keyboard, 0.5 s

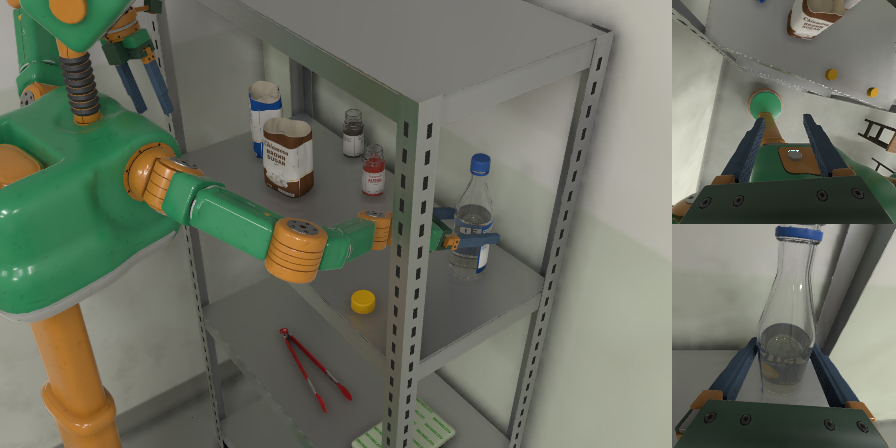R 240 780 1036, 82 32 47, 49 0 -87, 72. L -329 625 1190, 24 97 -5, 84 -24 -49, 56. Camera 1908, 0 60 80, 100 1 0

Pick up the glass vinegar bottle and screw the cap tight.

R> d1 x18
